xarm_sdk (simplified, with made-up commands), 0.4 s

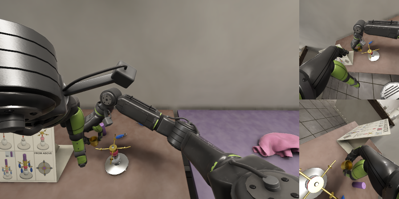R 563 -92 128, 1 0 -100, 37 93 0, 27, tips 15 25 124, 24 67 125, 6 67 125, -10 41 58, -21 40 52. L 350 -48 379, 1 3 -100, -99 15 -1, 96, tips 15 12 123, 21 -106 124, 4 -106 125, -13 -107 122, -28 -104 102. Base. Camera 96 -52 624, 66 -48 -58, -59 -81 0
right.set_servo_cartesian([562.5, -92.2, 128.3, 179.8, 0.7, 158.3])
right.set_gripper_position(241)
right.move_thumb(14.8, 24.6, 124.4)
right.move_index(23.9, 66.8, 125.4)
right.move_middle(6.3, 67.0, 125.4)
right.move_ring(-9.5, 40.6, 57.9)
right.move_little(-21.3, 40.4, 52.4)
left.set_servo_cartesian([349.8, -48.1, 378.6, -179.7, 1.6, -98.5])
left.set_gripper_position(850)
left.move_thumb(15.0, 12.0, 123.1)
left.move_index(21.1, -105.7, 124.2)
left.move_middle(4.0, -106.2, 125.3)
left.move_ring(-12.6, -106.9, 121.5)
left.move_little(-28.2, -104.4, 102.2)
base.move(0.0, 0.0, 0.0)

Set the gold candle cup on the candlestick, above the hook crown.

right.set_servo_cartesian([520.7, -140.7, 177.9, 179.7, 0.4, 171.1])
right.set_gripper_position(113)
right.move_thumb(16.2, 46.0, 118.3)
right.move_index(22.1, 55.3, 122.3)
right.move_middle(5.9, 55.5, 121.3)
right.move_ring(-10.5, 41.6, 56.9)
right.move_little(-21.0, 40.6, 52.0)
left.set_servo_cartesian([343.0, -46.9, 281.5, -179.6, 2.2, -104.4])
